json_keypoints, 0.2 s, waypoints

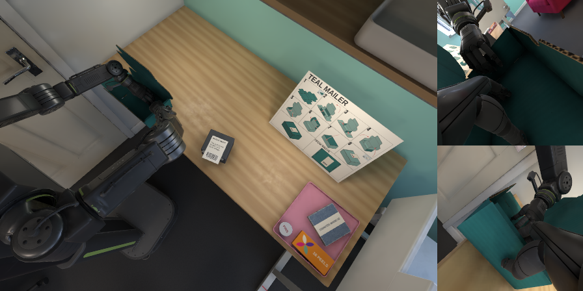R 546 18 835, 27 13 -96, 15 97 17, 3, tips 12 33 103, 23 48 104, 3 49 104, -10 50 101, -23 52 92. L 572 146 812, 11 -6 -99, 5 100 -6, 81, tips 12 13 100, 18 -83 106, 3 -85 106, -11 -86 102, -24 -85 88. Base. Camera 273 -484 1736, 29 18 -94, 53 -85 1
{"right": {"points": [514.5, 3.2, 949.7, 544.7, 7.2, 833.0, 548.2, 29.8, 837.0], "thumb": [12.3, 32.7, 102.8], "index": [23.5, 47.8, 103.7], "middle": [3.2, 49.3, 104.0], "ring": [-9.5, 50.4, 101.4], "little": [-23.2, 52.0, 91.7]}, "left": {"points": [558.9, 153.2, 930.5, 575.0, 195.8, 808.6, 569.6, 95.5, 814.4], "thumb": [11.5, 12.6, 100.4], "index": [17.6, -82.9, 106.2], "middle": [2.9, -85.2, 105.5], "ring": [-10.6, -85.6, 102.1], "little": [-23.7, -84.8, 87.5]}, "base": [0.0, 0.0, 0.000]}

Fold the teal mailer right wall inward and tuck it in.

{"right": {"points": [514.6, 4.8, 938.2, 544.1, 8.6, 821.5, 547.1, 28.1, 824.6], "thumb": [13.3, 32.2, 102.8], "index": [23.8, 48.3, 104.2], "middle": [3.2, 49.8, 104.5], "ring": [-9.5, 51.4, 101.4], "little": [-23.1, 53.0, 91.7]}, "left": {"points": [558.9, 151.8, 921.9, 574.0, 196.6, 800.8, 568.8, 96.9, 804.5], "thumb": [11.5, 10.3, 101.3], "index": [18.7, -85.1, 105.3], "middle": [3.2, -82.4, 107.1], "ring": [-10.5, -85.5, 102.1], "little": [-23.6, -85.4, 87.2]}}
